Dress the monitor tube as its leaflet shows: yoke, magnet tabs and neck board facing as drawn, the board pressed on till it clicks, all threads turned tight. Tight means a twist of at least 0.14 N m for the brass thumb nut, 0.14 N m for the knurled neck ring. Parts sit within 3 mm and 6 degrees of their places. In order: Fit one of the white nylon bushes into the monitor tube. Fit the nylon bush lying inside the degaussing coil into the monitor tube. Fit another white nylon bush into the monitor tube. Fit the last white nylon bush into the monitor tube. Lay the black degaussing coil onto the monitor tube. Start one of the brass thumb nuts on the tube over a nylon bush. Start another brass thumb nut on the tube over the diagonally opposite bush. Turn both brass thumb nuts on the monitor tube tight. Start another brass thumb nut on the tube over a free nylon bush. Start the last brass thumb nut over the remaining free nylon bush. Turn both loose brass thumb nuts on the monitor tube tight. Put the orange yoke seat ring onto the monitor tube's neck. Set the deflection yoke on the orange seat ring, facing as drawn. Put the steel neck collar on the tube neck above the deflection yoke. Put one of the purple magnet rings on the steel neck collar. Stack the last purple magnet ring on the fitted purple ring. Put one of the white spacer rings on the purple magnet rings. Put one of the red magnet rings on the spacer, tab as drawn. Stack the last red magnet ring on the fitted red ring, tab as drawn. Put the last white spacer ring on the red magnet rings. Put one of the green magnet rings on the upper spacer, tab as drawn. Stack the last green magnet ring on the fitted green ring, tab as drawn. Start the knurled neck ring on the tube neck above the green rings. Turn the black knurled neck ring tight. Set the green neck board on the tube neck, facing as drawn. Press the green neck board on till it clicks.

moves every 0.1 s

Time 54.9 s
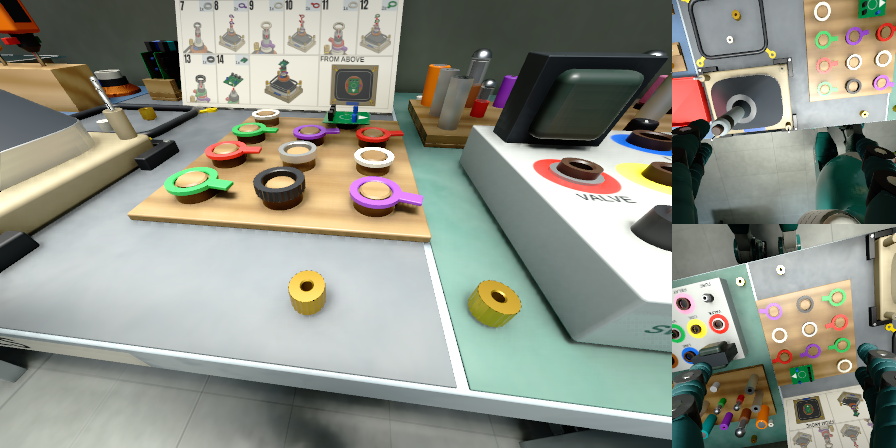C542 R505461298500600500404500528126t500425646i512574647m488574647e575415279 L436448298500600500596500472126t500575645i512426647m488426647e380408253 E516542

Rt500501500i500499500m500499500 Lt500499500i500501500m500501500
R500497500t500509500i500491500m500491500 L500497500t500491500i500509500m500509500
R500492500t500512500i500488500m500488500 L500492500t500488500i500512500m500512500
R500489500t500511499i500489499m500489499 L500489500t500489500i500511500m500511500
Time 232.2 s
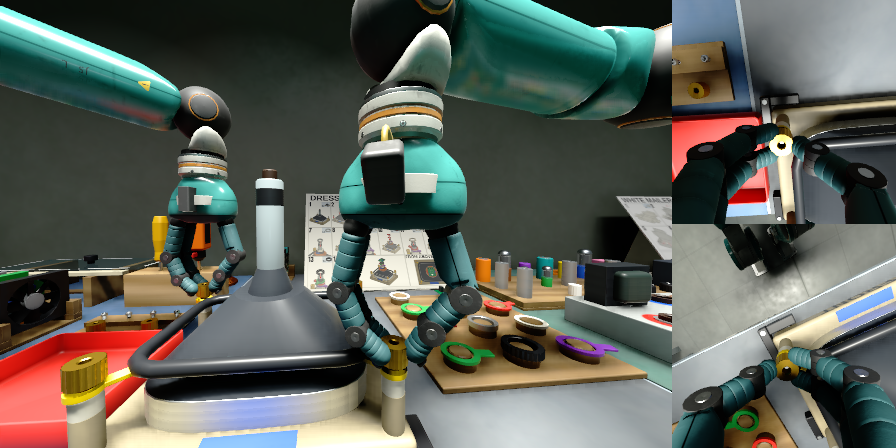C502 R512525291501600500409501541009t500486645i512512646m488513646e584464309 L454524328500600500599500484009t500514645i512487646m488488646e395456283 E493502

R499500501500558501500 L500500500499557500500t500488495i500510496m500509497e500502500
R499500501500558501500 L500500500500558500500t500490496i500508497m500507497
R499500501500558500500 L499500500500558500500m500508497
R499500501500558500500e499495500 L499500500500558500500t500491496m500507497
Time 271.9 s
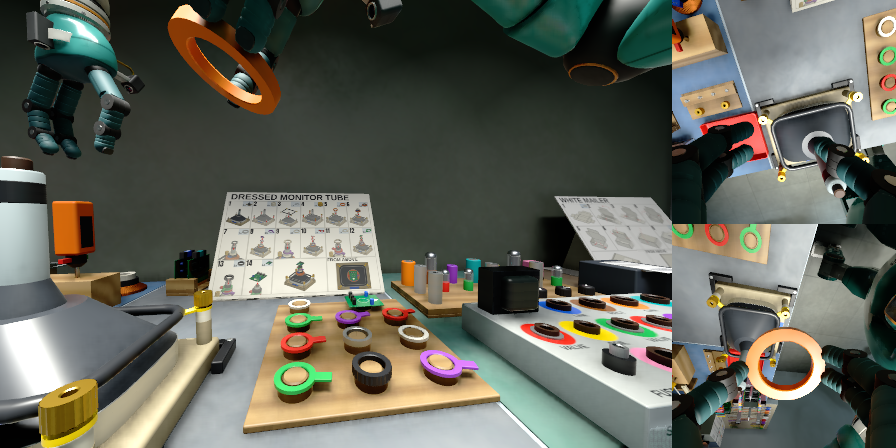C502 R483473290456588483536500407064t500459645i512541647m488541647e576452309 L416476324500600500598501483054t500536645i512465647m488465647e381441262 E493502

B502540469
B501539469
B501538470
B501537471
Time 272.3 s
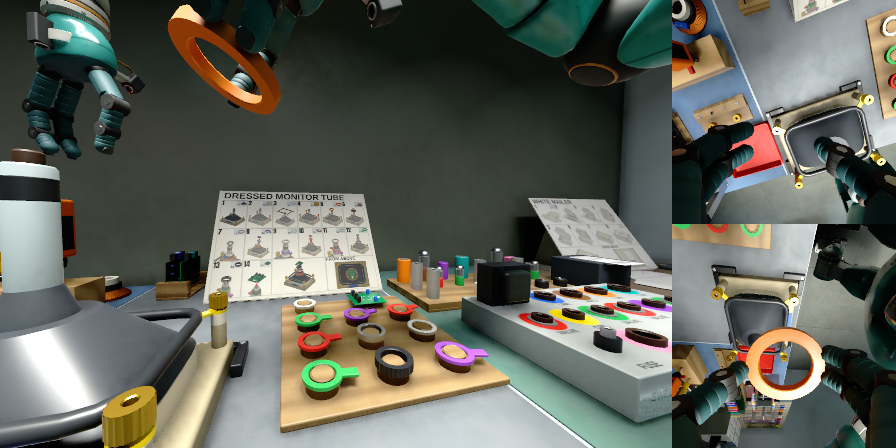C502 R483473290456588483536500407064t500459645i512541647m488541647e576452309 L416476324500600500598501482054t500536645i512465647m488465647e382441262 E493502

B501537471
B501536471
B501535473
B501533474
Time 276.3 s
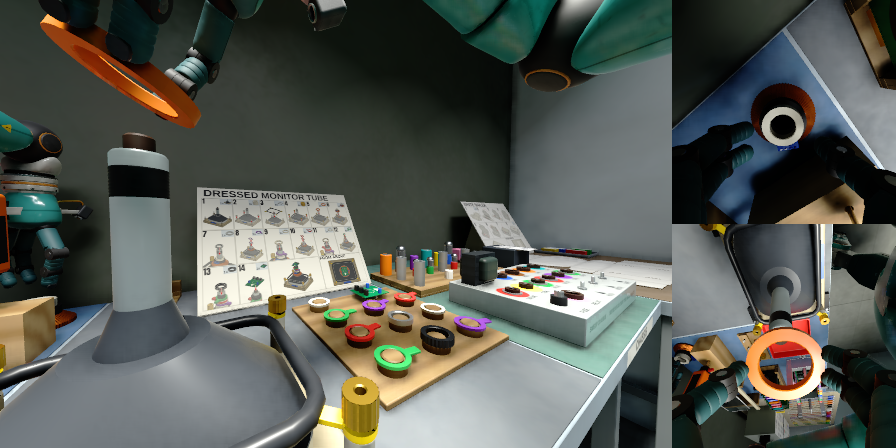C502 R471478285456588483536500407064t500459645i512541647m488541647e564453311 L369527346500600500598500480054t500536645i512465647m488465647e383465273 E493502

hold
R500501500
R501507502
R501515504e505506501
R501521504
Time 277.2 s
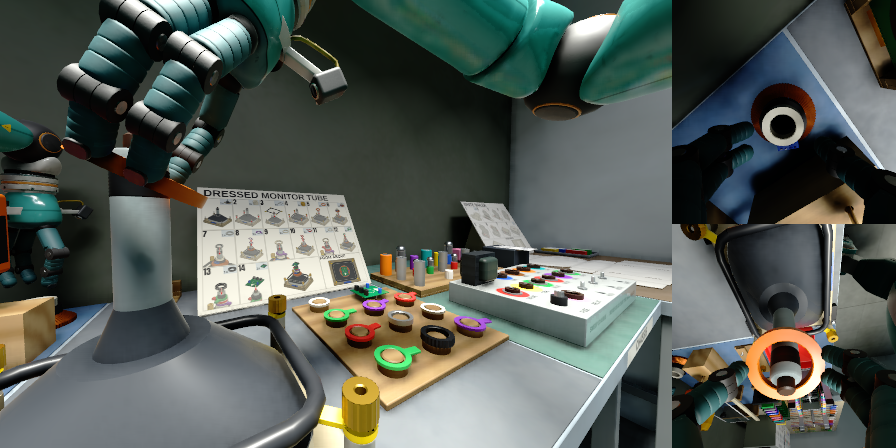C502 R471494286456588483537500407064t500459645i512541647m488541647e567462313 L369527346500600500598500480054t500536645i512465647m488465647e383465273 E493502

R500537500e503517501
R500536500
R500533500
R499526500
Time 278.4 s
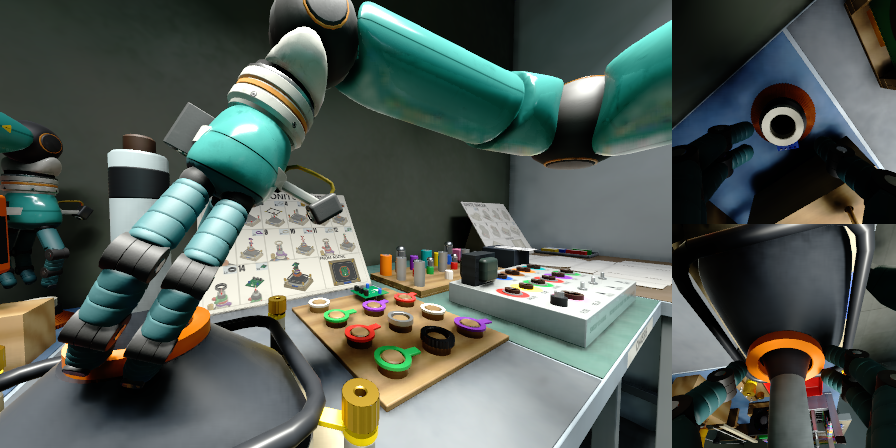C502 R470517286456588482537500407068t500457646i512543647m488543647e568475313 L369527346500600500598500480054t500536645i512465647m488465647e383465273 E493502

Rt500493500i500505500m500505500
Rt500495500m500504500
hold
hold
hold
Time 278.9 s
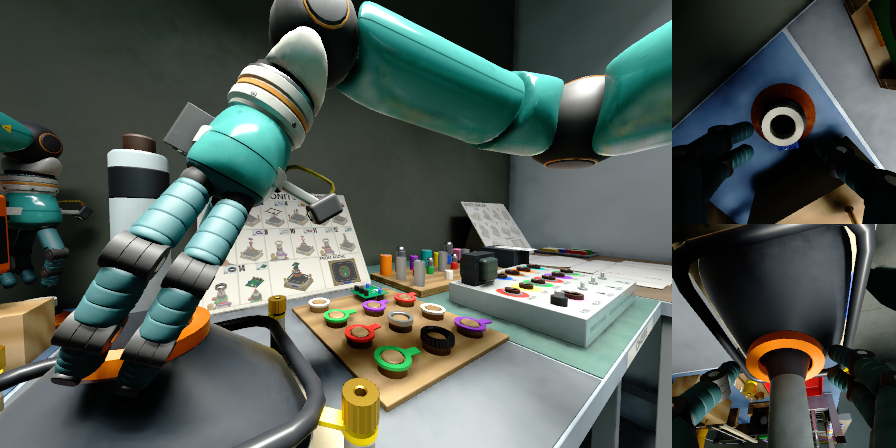C502 R470517286456588482537500407080t500451646i512548647m488548647e568475313 L369527346500600500598500480054t500536645i512465647m488465647e383465273 E493502

hold
R502496501 L500506501
R504490501 L499512501
R508484503 L500517501
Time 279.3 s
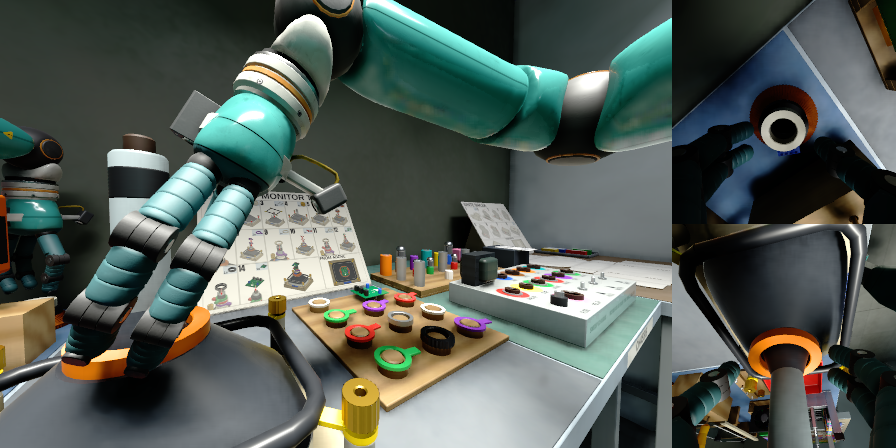C502 R472514286456588483537500407080t500451646i512548647m488548647e569474313 L369531347500600500598500480054t500536645i512465647m488465647e383466274 E493502

R511480505t500505500i500496500m500496500 L500519501
R512484508501503499500t500513500i500489500m500488500 L500515500
R513492512501506497500i500489500 L500510500
R520500521501509494500t500510500i500488500m500488500 L500505500
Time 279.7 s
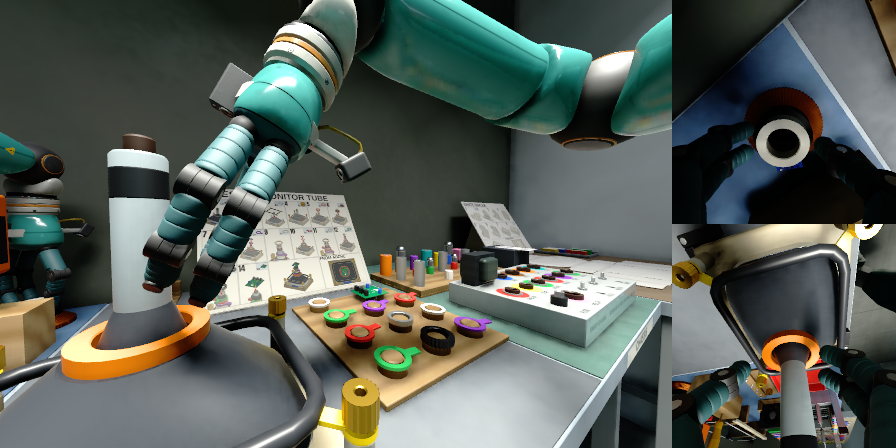C502 R478509291458590486531500405058t500462646i512538647m488538647e573470312 L369537347500600500598500480054t500536645i512465647m488465647e383469274 E493502

R528506530502512492500t500503500i500497500m500497500 Lt500496500i500504500m500504500
R535510536502515491500t500511498i500491499m500491499e525492493 Lt500495500i500505500m500505500
R538513540502517490500t500502500i500498500m500498500e525493492 Li500505500m500505500
R539515541501517489500t500510498i500491499m500491499e522495492 Lt500495500i500505500m500505500
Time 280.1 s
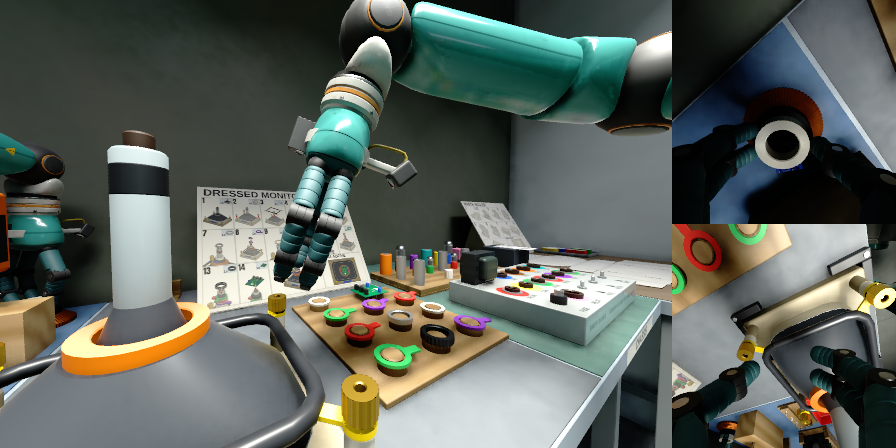C502 R493513307469595497508500400045t500469645i512532647m488531646e584467309 L369536347500600500598500480045t500531645i512470647m488469647e383469274 E493502

R539516542501517489500t500498501i500499500m500501500 Lt500496500i500505500m500506500
R539519542500518488500m500501500 Lt500498500i500502500m500502500
R539519541499518488500i500503500 Lt500490498i500508498m500508498
R538519541499517489500t500498500i500502500 Lt500481494i500515496m500515496
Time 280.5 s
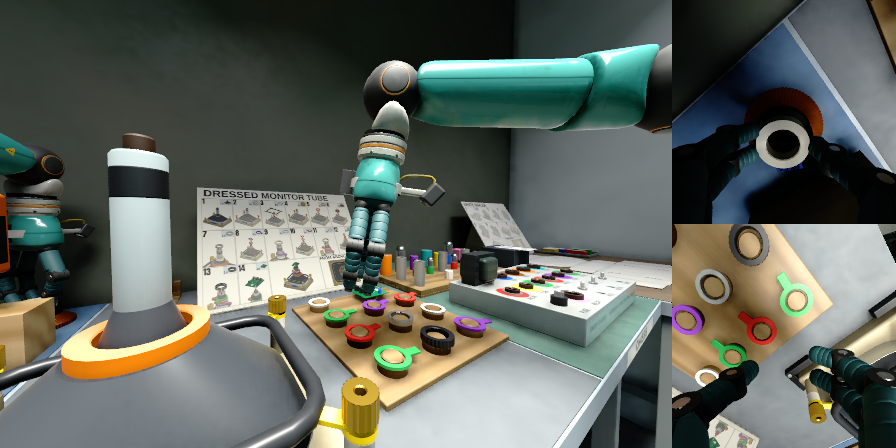C502 R511522325486599502482499402045t500468646i512531646m488531646e591467307 L369537347500600500598500480040t500529645i512472647m488472647e383469274 E493502

R537520541498517490500 Lt500477492i500518495m500518495
R533520536498516490500
R528518531498513492500e498502501 Lt500477492i500519495m500519495
R520515522499507495500 Li500518495
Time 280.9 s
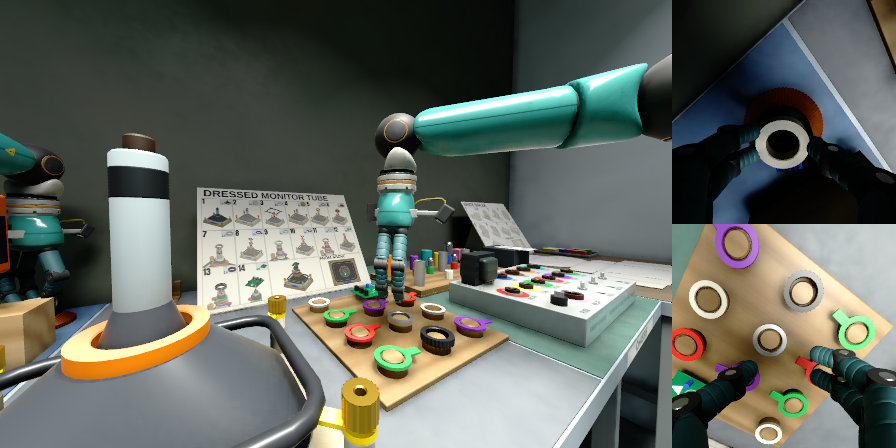C502 R525530340499600500461499408046t500468645i512531646m488531646e592469306 L369537347500600500598500480038t500528645i512473646m488472647e383469274 E493502

R512512513 Lt500478493m500518495
R505507505
R502502502 Lt500479493i500517495m500517495
Li500516495
Lm500516496
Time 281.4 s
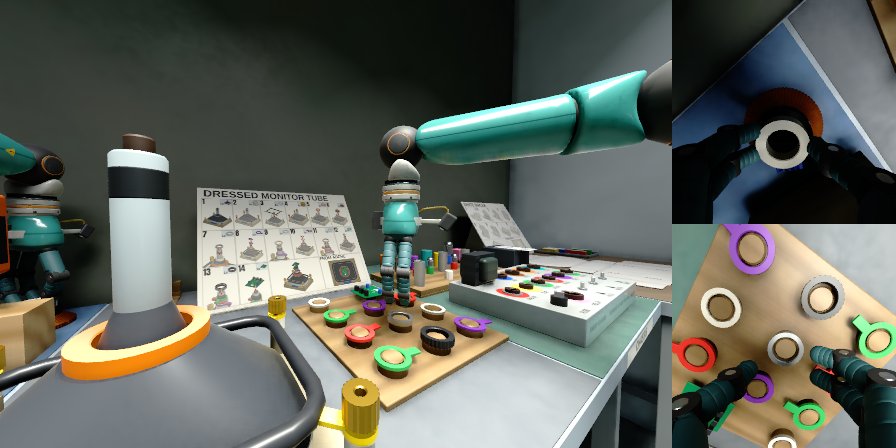C502 R527532343500600500461500408046t500468645i512531646m488531646e592470306 L369537347500600500598500480038t500528645i512473646m488472647e383469274 E493502

L500499500t500480494
L500492500
L500482500
L504469502
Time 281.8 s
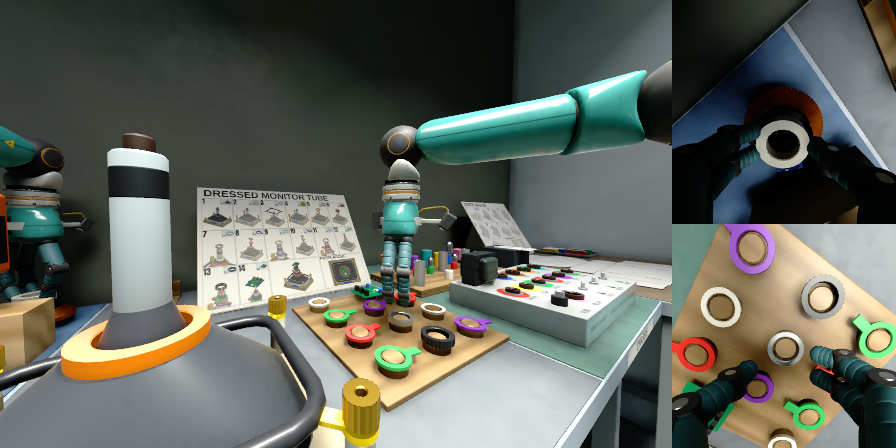C502 R527532343500600500461500408046t500468645i512531646m488531646e592470306 L369532347500600500598500480038t500528645i512473646m488472647e383468274 E493502

L510459504
L519452508
L528449510
L536449509
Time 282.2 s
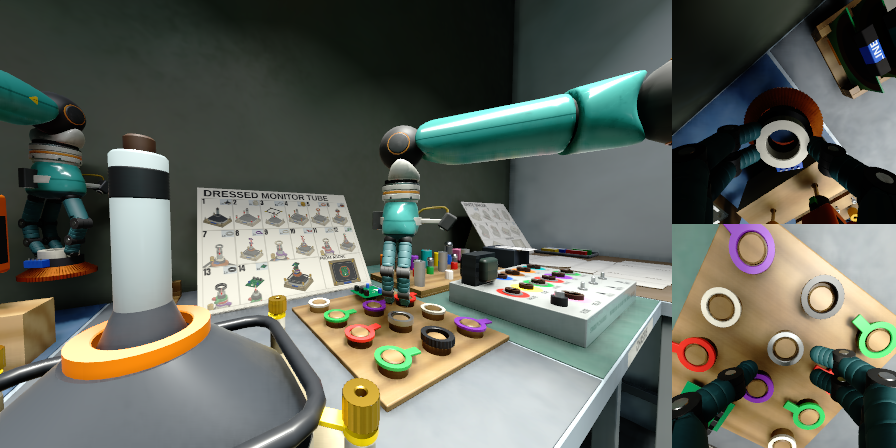C502 R527532343500600500461500408046t500468645i512531646m488531646e592470306 L378511350500600500598500480038t500528645i512473646m488472647e386459276 E493502

L540452504500499500500
L543457495500496499500i500515496
L546461487500493499500
L548466480500491500500
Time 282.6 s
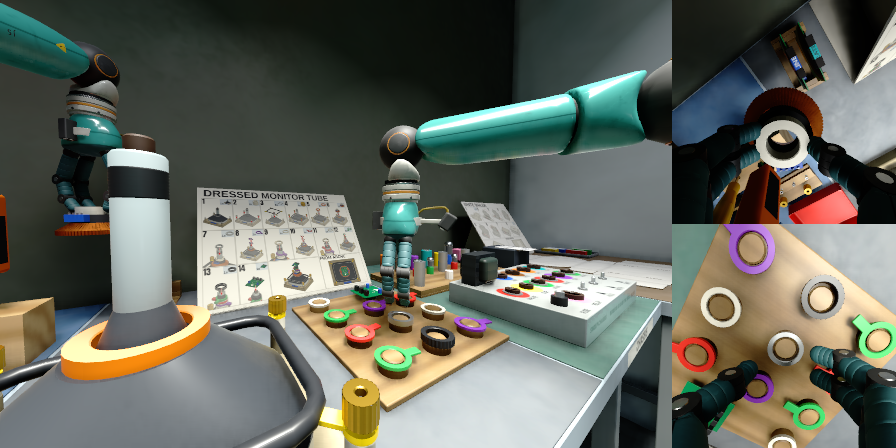C502 R527532343500600500461500408046t500468645i512531646m488531646e592470306 L398493347500600500599500488038t500528645i512473646m488472647e388450275 E493502

L549470476500491500500t500481494m500515496e497480489
L549472474500490499500
L550472474500490499500
L550475473499490499500
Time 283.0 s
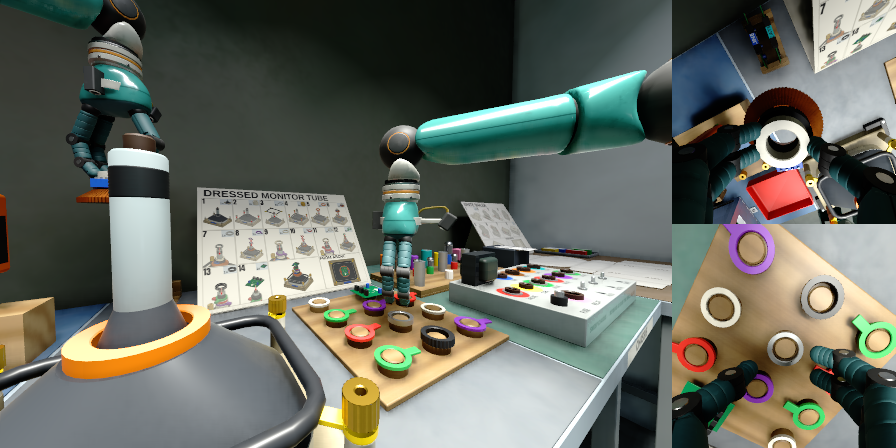C502 R527532343500600500461500408046t500468645i512531646m488531646e592470306 L419481336500600501600500502038t500528645i512473646m488472647e387443271 E493502

L551479471499491499500
L552483469500491499500
L552486467500490500500e509485500
L551491466499490500500e511485501
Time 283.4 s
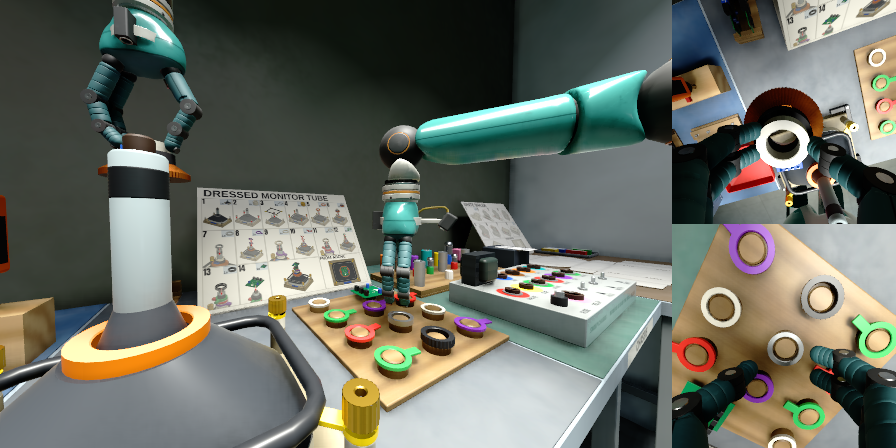C502 R527532343500600500461500408046t500468645i512531646m488531646e592470306 L441475321499600501599501516038t500528645i512473646m488472647e390437270 E493502

L550494465499491499500e512486502
L547497467499492499500
L541497471500493499500
L531498478
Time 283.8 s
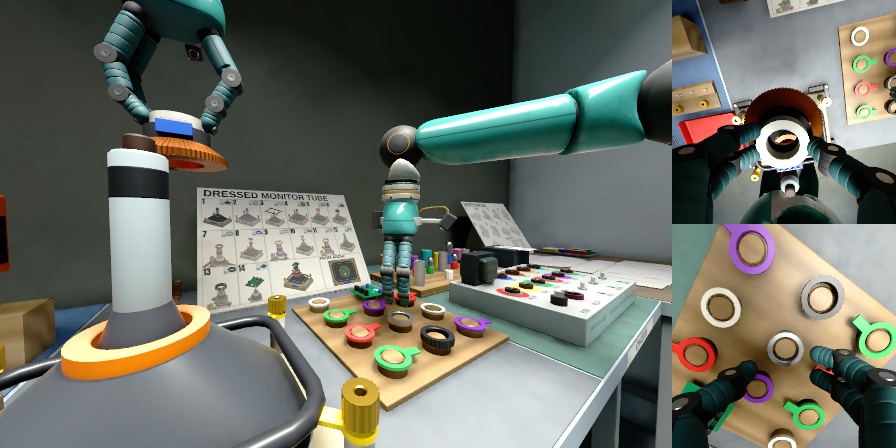C502 R527532343500600500461500408046t500468645i512531646m488531646e592470306 L460474308500600501596500527038t500528645i512473646m488472647e396432272 E493502

L521498485
L510499493
hold
hold
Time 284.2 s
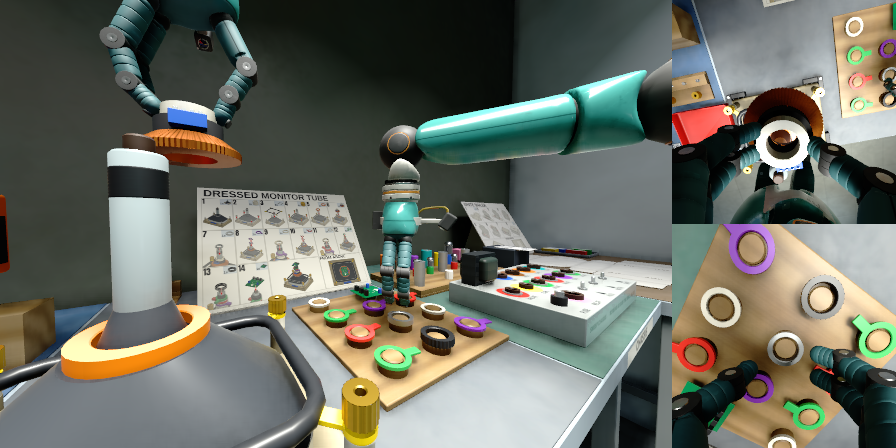C502 R527532343500600500461500408046t500468645i512531646m488531646e592470306 L464474305500600500596500527038t500528645i512473646m488472647e399430273 E493502

L502499492499499500500
L504499483498499500500
L506499475498500500500
L508499470498500500500e498493493
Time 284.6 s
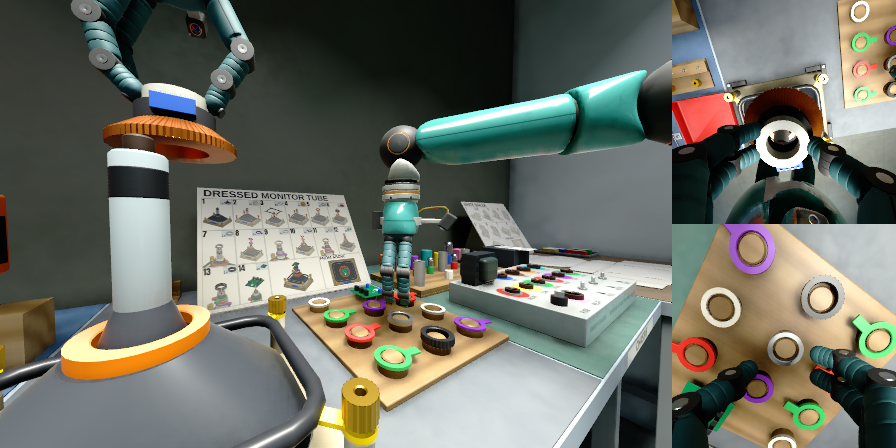C502 R527532343500600500461500408046t500468645i512531646m488531646e592470306 L466474297500600498596501528038t500528645i512473646m488472647e398429272 E493502

L509500467498500500500e499491492
L508502469
L506512477499500499500
L503523487
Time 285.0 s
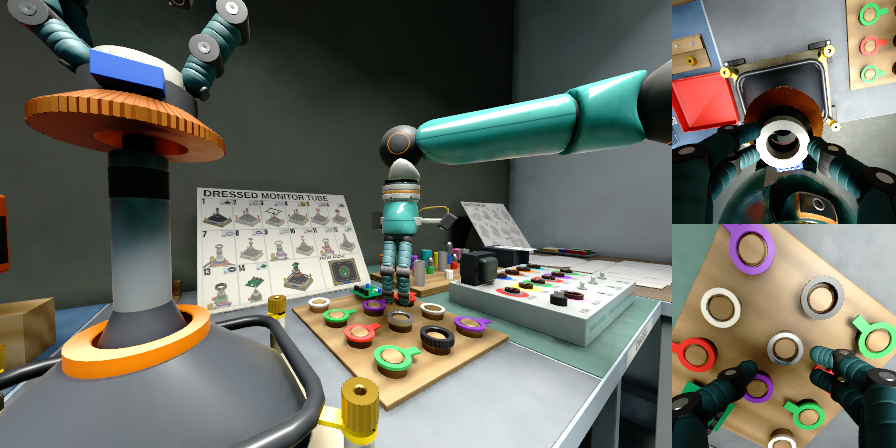C502 R527532343500600500461500408046t500468645i512531646m488531646e592470306 L469478285500600497596501528038t500528645i512473646m488472647e397427270 E493502

L501530495
L501532499
L500533500e499510506
L500533500e499510506
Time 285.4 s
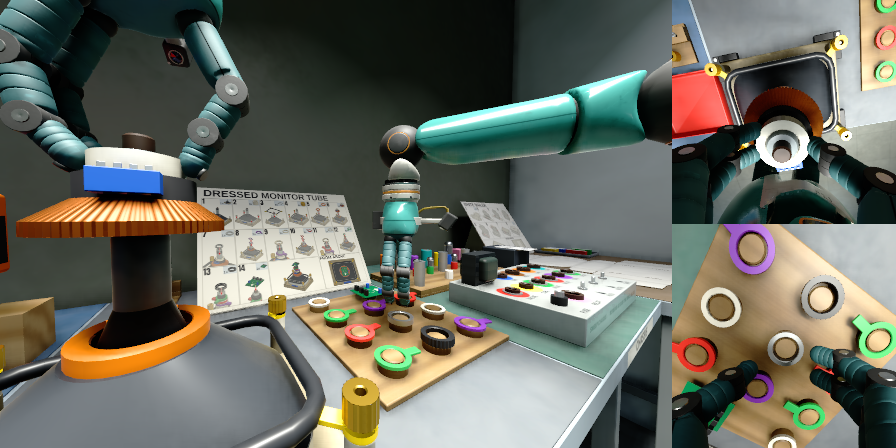C502 R527532343500600500461500408046t500468645i512531646m488531646e592470306 L469492284500600496596501528038t500528645i512473646m488472647e396432272 E493502

L500532500e500511507
L500531500
L500524500
L500517500t500485496i500511497m500512497
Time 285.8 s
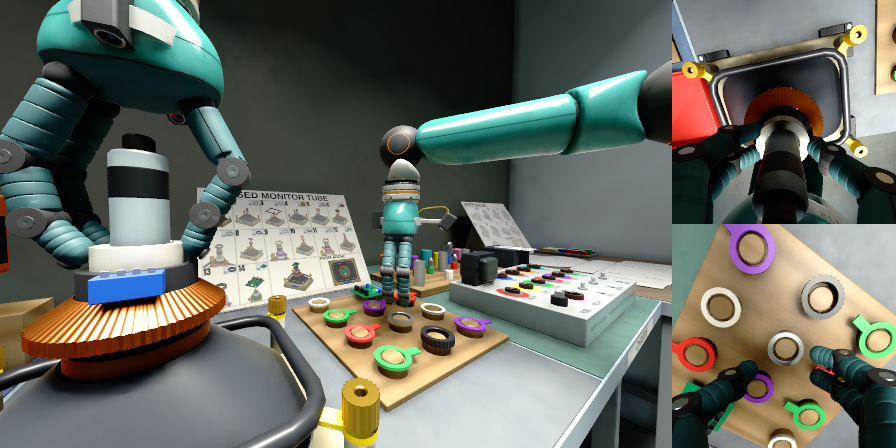C502 R527532343500600500461500408046t500468645i512531646m488531646e592470306 L469504284501600496596501528038t500528645i512473646m488472647e396437275 E493502

L500508500t500495499i500504499m500504499
Lt500501500i500499500m500499500
Lt500502500i500498500m500498500
L500499500500500501500t500503500i500497500m500497500
Lt500504500i500496500m500496500
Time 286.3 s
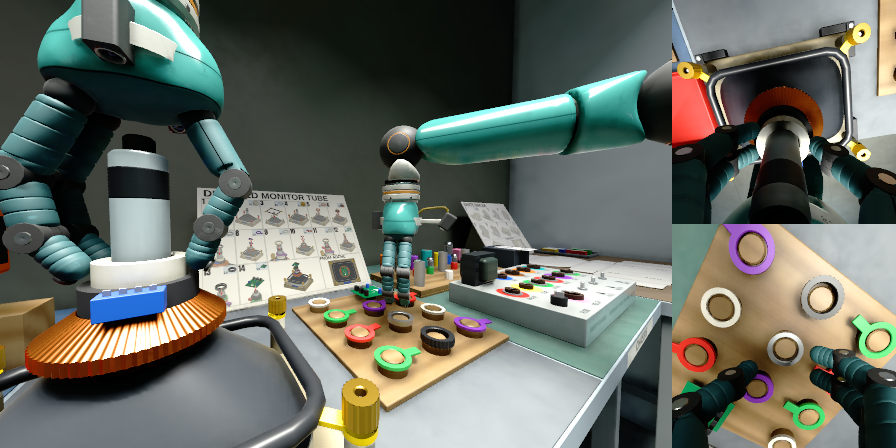C502 R527532343500600500461500408046t500468645i512531646m488531646e592470306 L469506284500600496596501528044t500531645i512470647m488470647e396438276 E493502

L500500500t500505500i500495500m500495500
hold
Lt500502500
hold
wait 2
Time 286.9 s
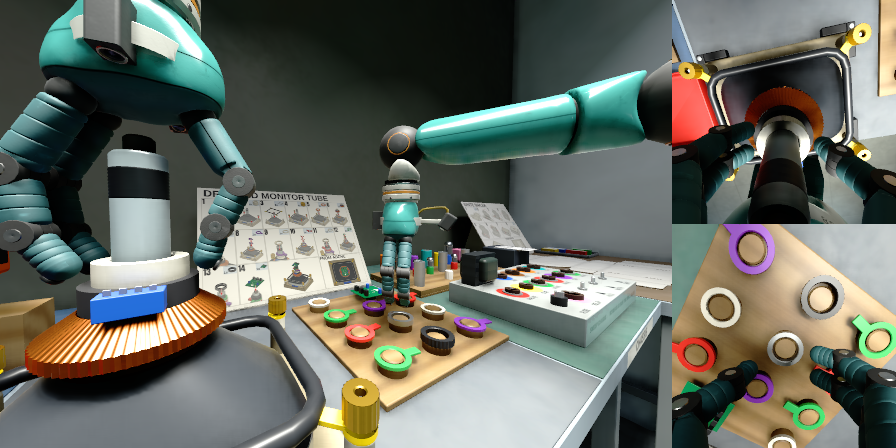C502 R527532343500600500461500408046t500468645i512531646m488531646e592470306 L469506284500600496596501528053t500536645i512466646m488465647e396438276 E493502

R500506499 L500492500
R501513499 L499484502
R501518499 L493481515
R500519499 L485484529
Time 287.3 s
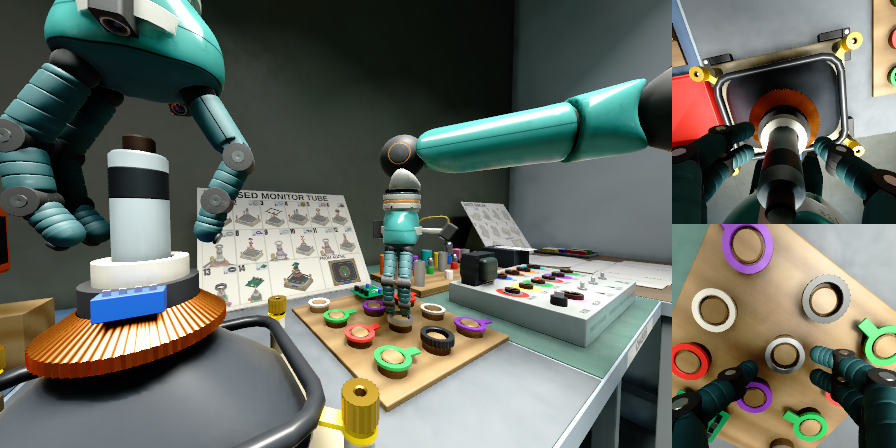C502 R528537342500600500461500408046t500468645i512531646m488531646e592472306 L468500287500600496596501528053t500536645i512466646m488465647e395437275 E493502

R500516500 L475487539e487503491
R500510500 L466488543501500500500e486504489
R500505500500501500500 L457489539e481506485
Rt500504500i500496500m500496500 L450490530e478507481
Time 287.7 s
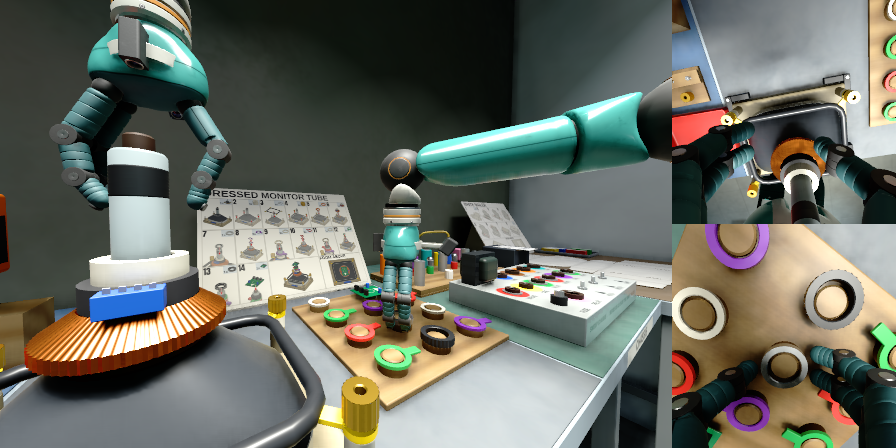C502 R528542342500600500460500408046t500468645i512531646m488531646e592475306 L454494304500600496596501528053t500536645i512466646m488465647e389439270 E493502

R500499500500500500500t500505500i500495500m500495500 L444490517502500501500e474505473
Rt500505500 L441492503
Rt500505500i500495500m500495500 L443494487
Rt500501500i500499500m500500501 L447496475501500500500
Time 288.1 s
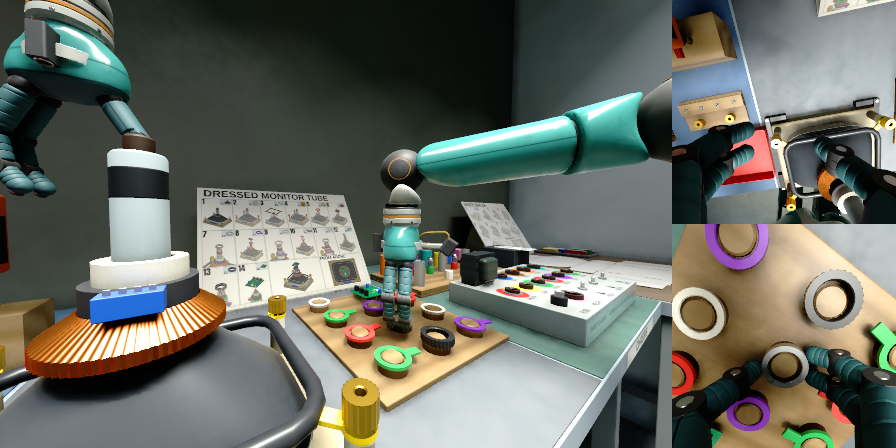C502 R528542342500600500460500408037t500473646i512527647m488526646e592475306 L430491306500600498596500528053t500536645i512466646m488465647e377442256 E493502

Rt500505498i500497499m500497499 L455498463
Rt500510497i500493498m500493498 L463501455
Rt500513496i500490497m500491497 L474503454
L484504458500500500500
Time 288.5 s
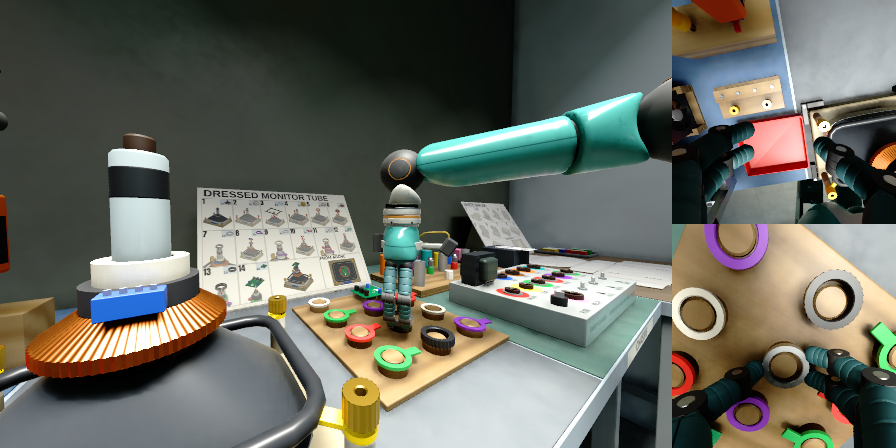C502 R528542342500600500460500408034t500474645i512526646m488525646e592475306 L413491289500600500596500528053t500536645i512466646m488465647e366447232 E493502

Rt500512497i500489498m500491498 L491504468
L495502478
R500500501 L498501489
hold
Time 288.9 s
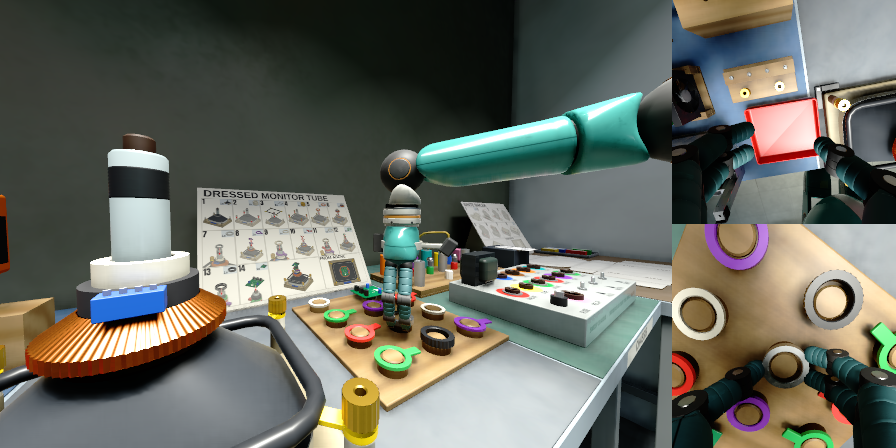C502 R528542342500600500460500408034t500475645i512526647m488525646e592475306 L410492278500600500596500528053t500536645i512466646m488465647e365449221 E493502

hold
hold
R500492500
R499482498
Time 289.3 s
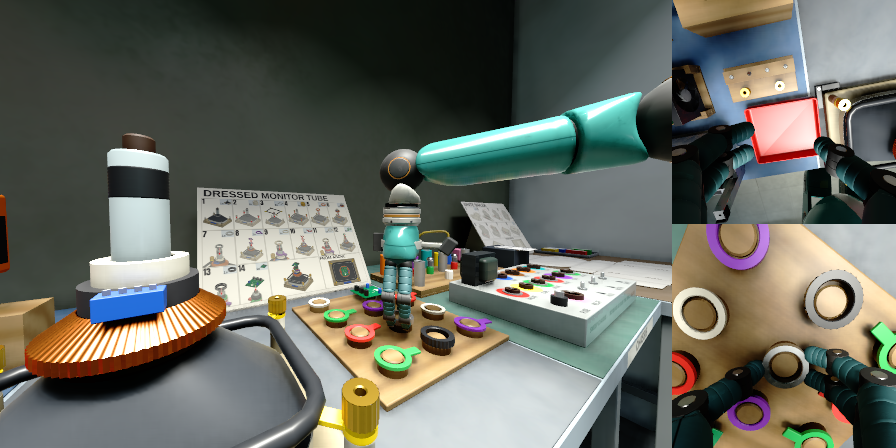C502 R528541342500600500460500408034t500474645i512526647m488525646e592474306 L410492278500600500596500528053t500536645i512466646m488465647e365449221 E493502

R493470493
R485462485e494480502
R477458477e490477503
R472457472
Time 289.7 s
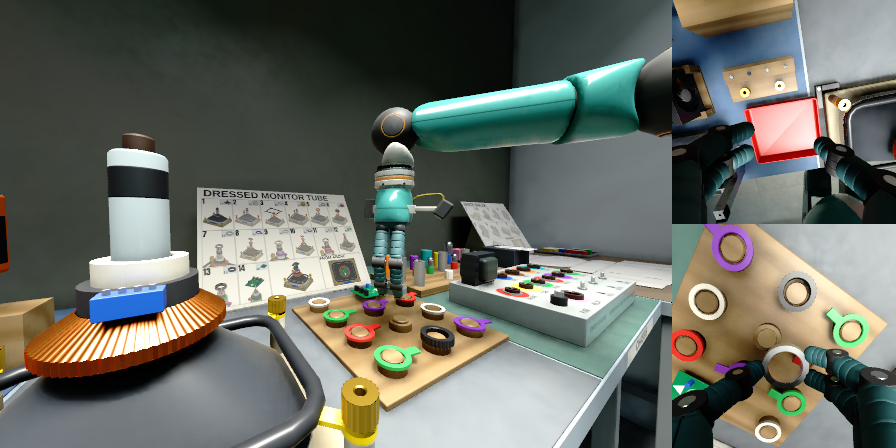C502 R522525336500600500460500408034t500474645i512526647m488525646e590467307 L410492278500600499596500528053t500536645i512466646m488465647e365449221 E493502

R469458469
R467459467
R466460466
R466462466
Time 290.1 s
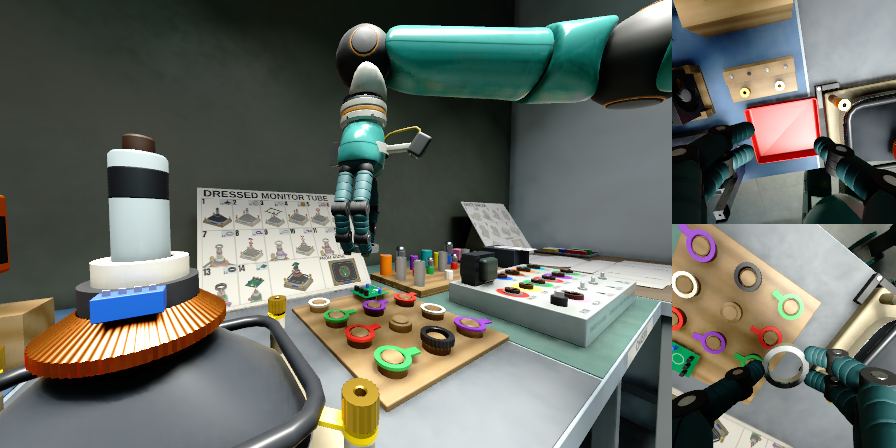C502 R507507322500600500460500408034t500474645i512526647m488525646e580458309 L410492278500600499596500528053t500536645i512466646m488465647e365449221 E493502

R465464466e467475502
R464464465
R464466464
R463468463
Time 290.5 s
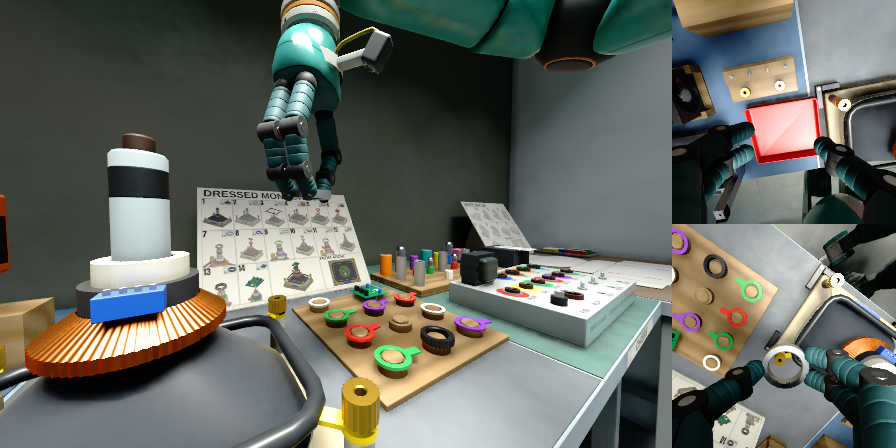C502 R492492307500600500460500408034t500474645i512526647m488525646e565447309 L410492278500600499596500528053t500536645i512466646m488465647e365449221 E493502

R462470462
R461474462e458476489
R464485464
R469496469
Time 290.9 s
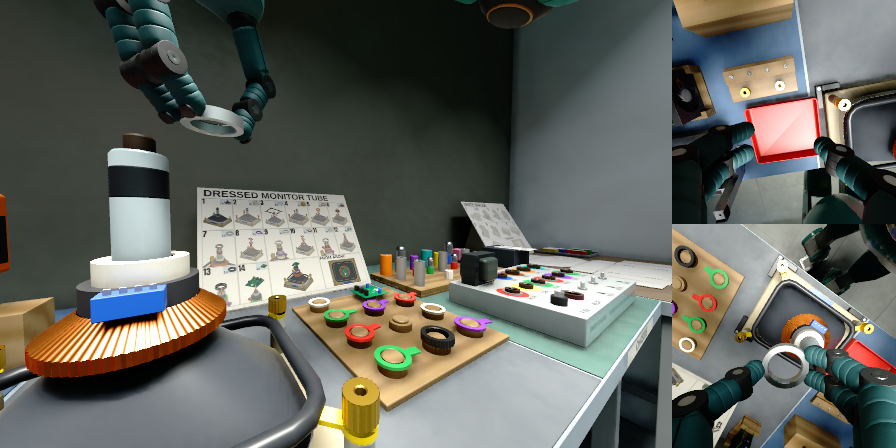C502 R475481291500600500460500408034t500474645i512526647m488525646e546438305 L410492278500600500596500528053t500536645i512466646m488465647e365449221 E493502

R480507480
R490512491
R497510498
hold
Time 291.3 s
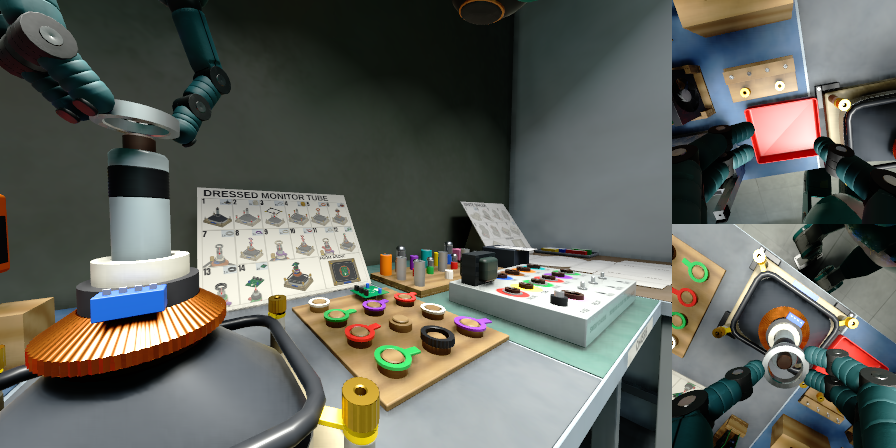C502 R469484285500600500460500408034t500474645i512526647m488525646e540439304 L410492278500600500596500528053t500536645i512466646m488465647e365449221 E493502

hold
hold
R499504501499499499500
R499508501497500498500
R499511501498500498500
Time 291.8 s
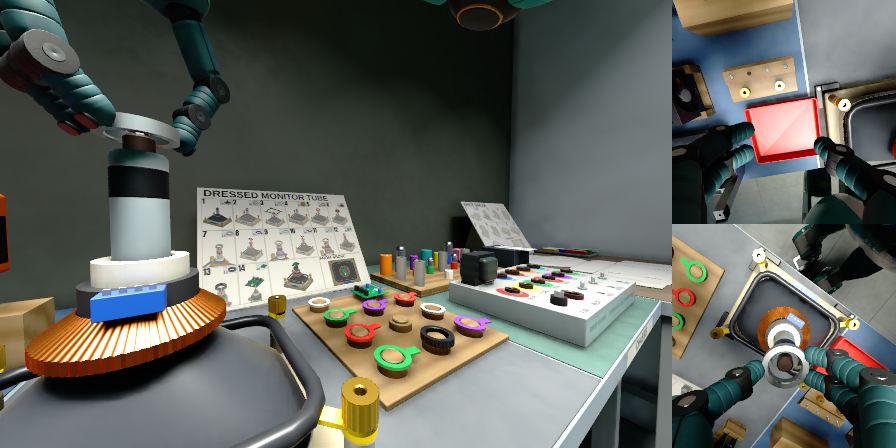C502 R469486285501600498460499408034t500474645i512526647m488525646e539440305 L410492278500600500596500528053t500536645i512466646m488465647e365449221 E493502

R500513500
R500519500
R500524500
R500527500e500511504
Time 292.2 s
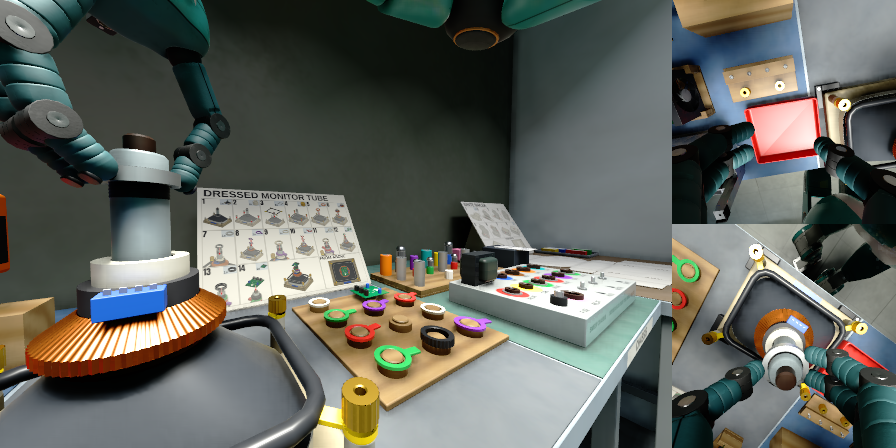C502 R469494285502600498461499408034t500474645i512526647m488525646e539445307 L410492278500600500596500528053t500536645i512466646m488465647e365449221 E493502

R500526500
R500521501
R500514500t500509498i500492498m500494499
R500506500t500503499i500497499m500498499
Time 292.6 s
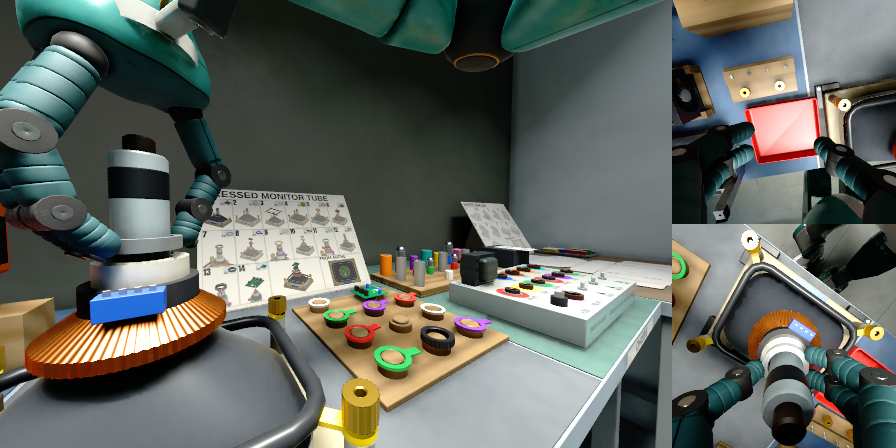C502 R469504285502600498460499408034t500474645i512526647m488525646e539449308 L410493278500600500596500528053t500536645i512466646m488465647e365449221 E493502

Rt500499500i500501500m500501500
R500500500t500498500i500502500m500502500
Rt500497500i500503500m500503500
Rt500496500i500504500m500504500
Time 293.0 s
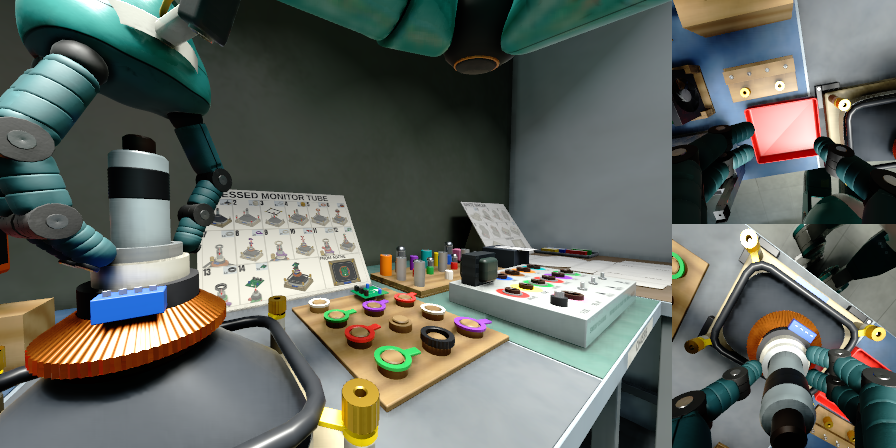C502 R469504285502600498461499408039t500472645i512528647m488527646e539450308 L410493278500600500596500528053t500536645i512466646m488465647e365449221 E493502

hold
Rm500503500
hold
Rt500499500
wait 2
R500491500t500498500i500502500m500502500
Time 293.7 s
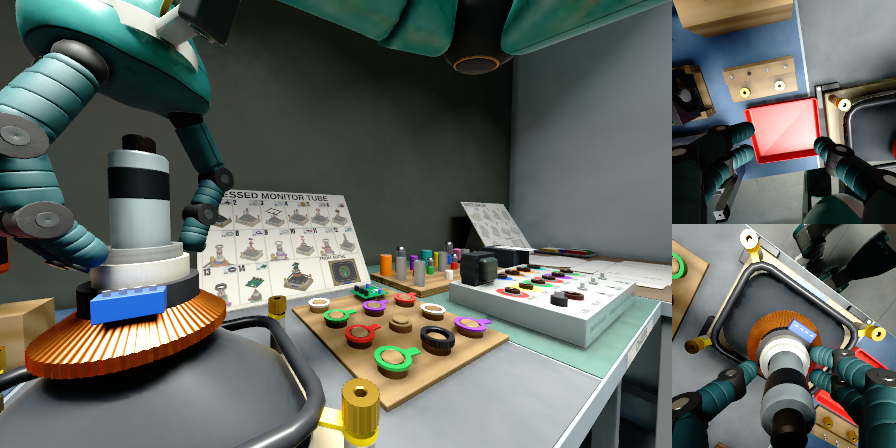C502 R469504285502600498461499408046t500468645i512531647m488531646e539450308 L410493278500600500596500528053t500536645i512466646m488465647e365449221 E493502

R503483498500501500500
R517483490500506500500
R533487483500512500500e529486501
R548491483500517500500e542486501
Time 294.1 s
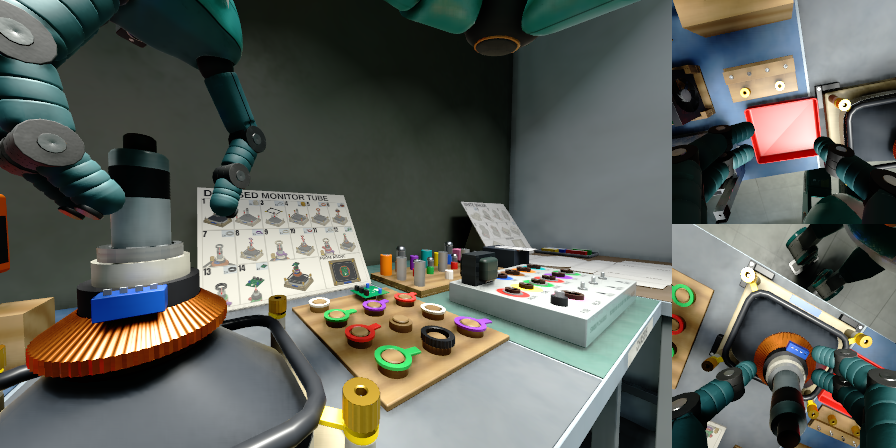C502 R479497280502600498450499414049t500466645i512533647m488532646e545444308 L410492278500600499596500528053t500536645i512466646m488465647e365449221 E493502

R556496489500520500500e553491501
R557503506500521500500e560500500
R552509524500521500500e562507497
R543516539500521500500
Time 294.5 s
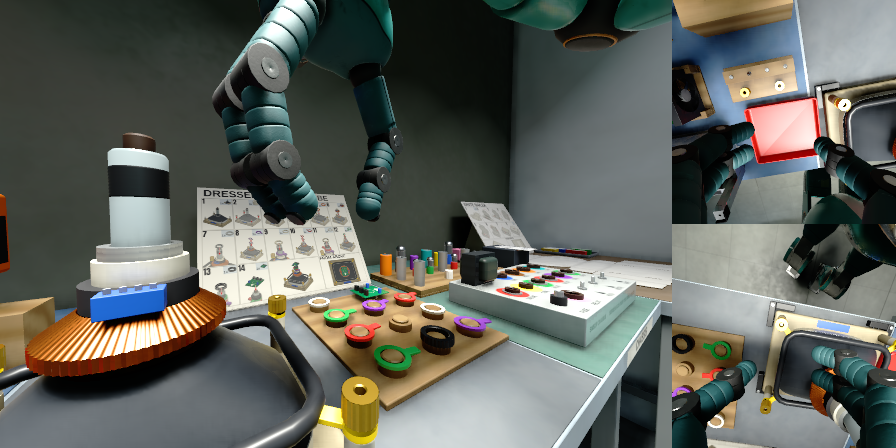C502 R502499286500600498425499434049t500466645i512533647m488532646e571443308 L410492278500600500596500528053t500536645i512466646m488465647e365449221 E493502

R533520547500521499500
R524522552500520499500
R518523555501520500500
R514525556501521500500e513515499
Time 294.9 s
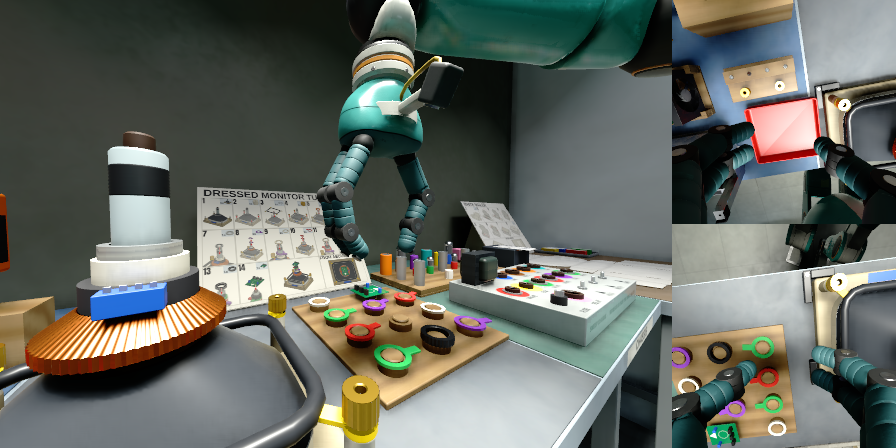C502 R513509308500600498408499460049t500466645i512533647m488532646e586452306 L410492278500600500596500528053t500536645i512466646m488465647e365449221 E493502

R511526556501521500500e507514501
R509526556501520500500e501514503
R507527556501520500500e495516505
R505528555501520500500e489515507
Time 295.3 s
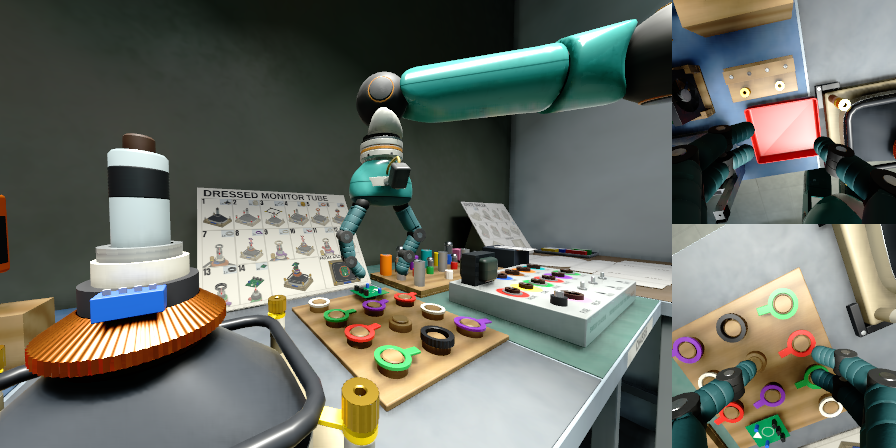C502 R517521333500600498400500490049t500466645i512533647m488532646e587459307 L410492278500600500596500528053t500536645i512466646m488465647e365449221 E493502

R504527555502520500500
R503524551502517500500
R502522543501514500500
R500516532501508500500
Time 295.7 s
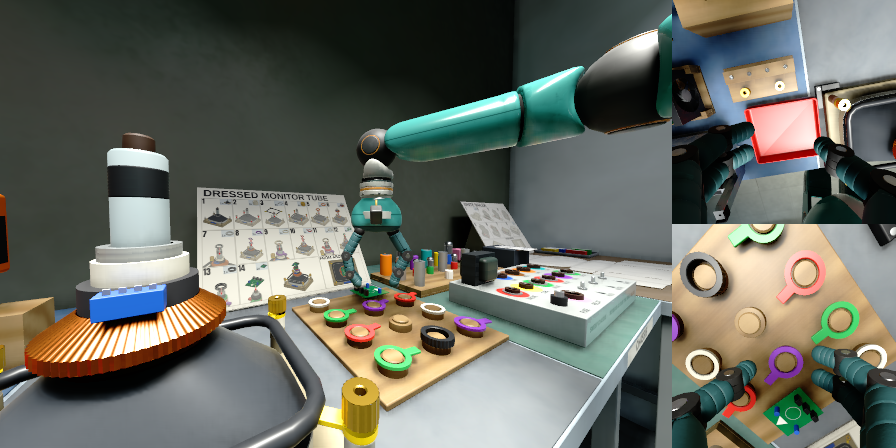C502 R519531353500600499401500514049t500466645i512533647m488532646e580466310 L410492278500600500596500528053t500536645i512466646m488465647e365449221 E493502

R499511521
R499505510
R499501503
hold
hold
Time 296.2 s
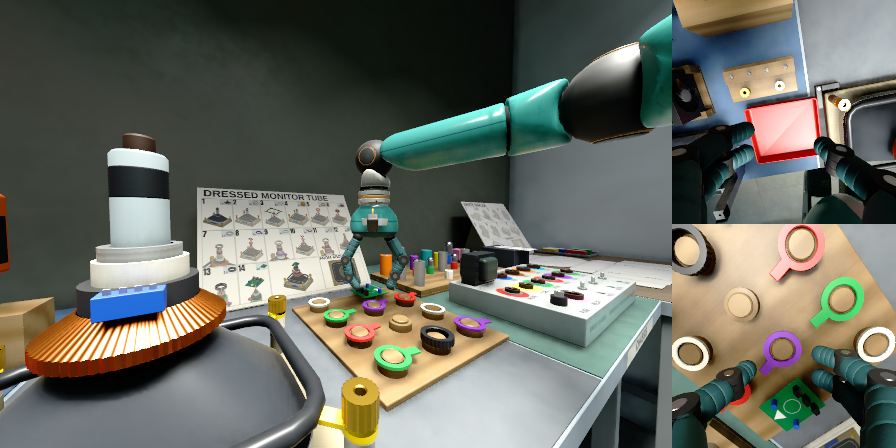C502 R519533357500600500401500514049t500466645i512533647m488532646e577468311 L410492278500600500596500528053t500536645i512466646m488465647e365449221 E493502

hold
hold
R500506499
R501513499
R502519499
